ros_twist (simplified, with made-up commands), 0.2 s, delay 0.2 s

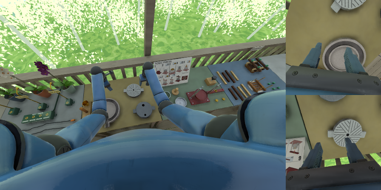R 589 -68 1000, 5 12 -99, -20 97 11, 58. L 586 249 1000, 5 -8 -100, -89 -45 -1, 58. Base. Camera 93 -7 1737, 46 -5 -89, -11 -99 0

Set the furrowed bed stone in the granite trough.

right_twist: {linear: {x: 0.040, y: 0.004, z: -0.016}, angular: {x: 0.10, y: 0.19, z: -1.33}}
right_gripper: {position: 0.058}
left_twist: {linear: {x: 0.059, y: -0.093, z: -0.019}, angular: {x: -0.07, y: 0.02, z: -0.46}}
left_gripper: {position: 0.058}
cmd_vel: {linear: {x: 0.000, y: 0.000}, angular: {z: 0.00}}
